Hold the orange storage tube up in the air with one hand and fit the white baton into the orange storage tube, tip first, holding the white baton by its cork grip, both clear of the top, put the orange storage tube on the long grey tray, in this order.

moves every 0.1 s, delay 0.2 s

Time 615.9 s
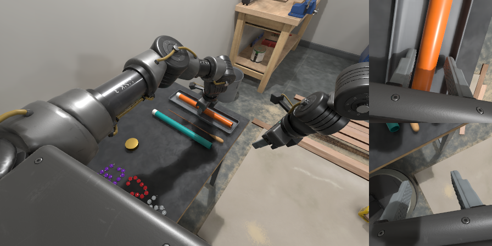C551 R563621329481593531578495562060e624552273 L521658401486594531562483577043e486563350 E529551

L500496500
L500486499
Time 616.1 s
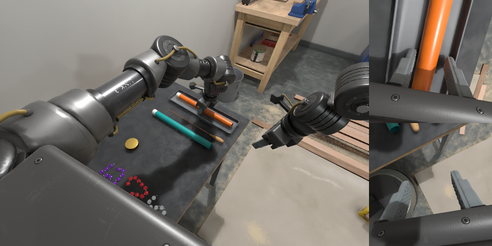C551 R563621329481593531578495562060e624552272 L521658401486594531562483577043e486563349 E529551

L501472498500500500527
L501461496e493469505
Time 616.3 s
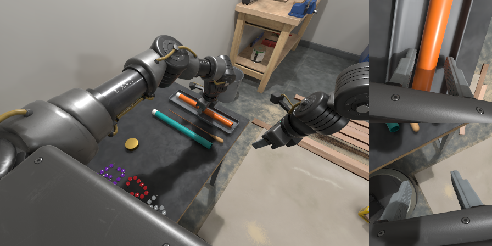C551 R563621329481593531578495562060e624552272 L521657400486594531562483577043e486562349 E529551

L502454494e493463505
L503452492e492462503
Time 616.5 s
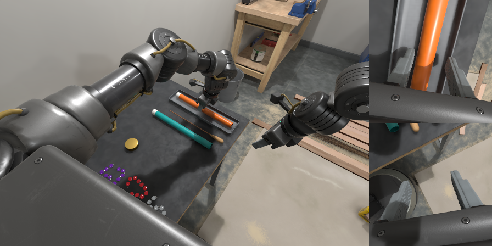C551 R563621329481593531578495562060e624552272 L521649400486594531562483577061e484556351 E529551

L503458491
L503468493
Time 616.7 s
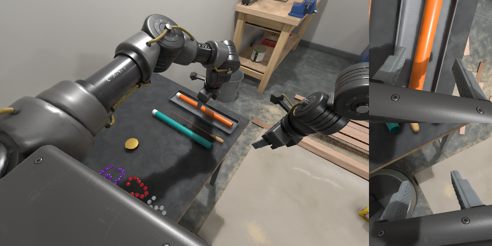C551 R563621329481593531578495562060e624552272 L522642399487594532562483576070e483552351 E529551

L503479495
hold
